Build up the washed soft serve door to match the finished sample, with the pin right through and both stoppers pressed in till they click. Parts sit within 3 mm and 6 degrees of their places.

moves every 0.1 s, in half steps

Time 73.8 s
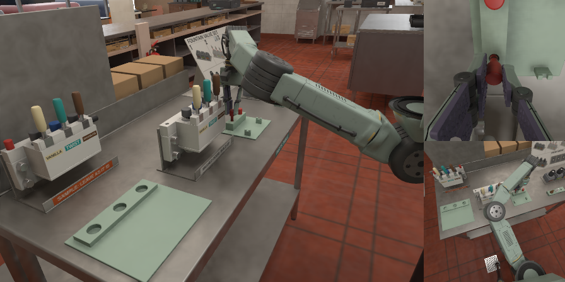C528 R519600501494599488587499451016e532548419

R500478500
hold
hold
hold
R496490495
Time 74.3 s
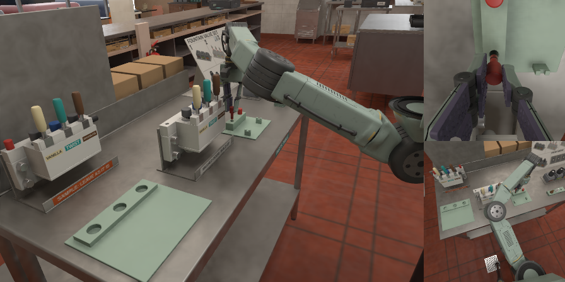C528 R519598501494599488587499451016e533547419

R489474492500504500500e500496496
R480450485500508500500e503488492
R472434478500510500500e508480489
R462420471499514503500
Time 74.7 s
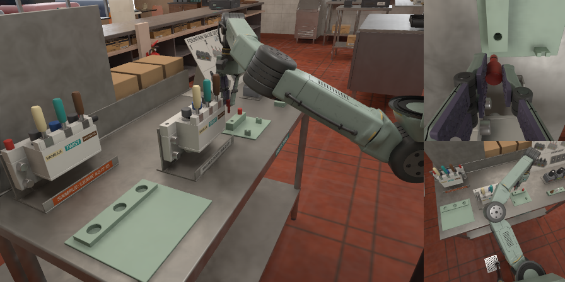C528 R515589498493599488585499447016e534544417

R457410465498516501500
R453412460500518500500
R446420455500520500500
R443446449498518501500
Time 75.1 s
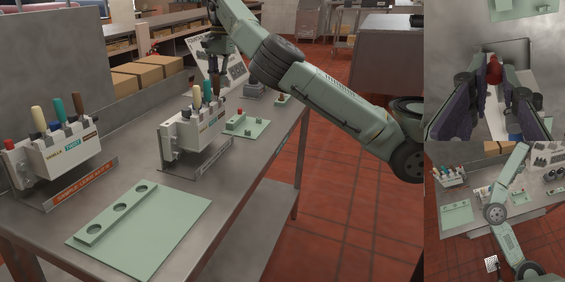C528 R505570490492599490577500436016e536539415

R445474449498514501500
R456498459498510501500
R471506472
R488506488501502502500
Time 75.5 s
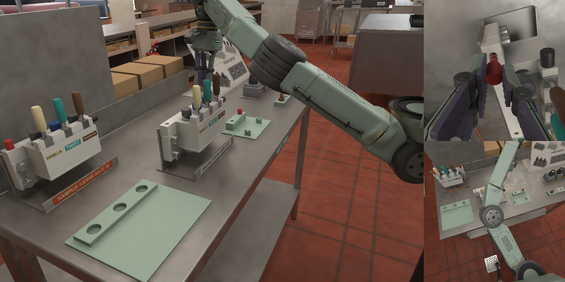C528 R496568481491599490572499431016e535538410

hold
hold
hold
R500510500499500498500
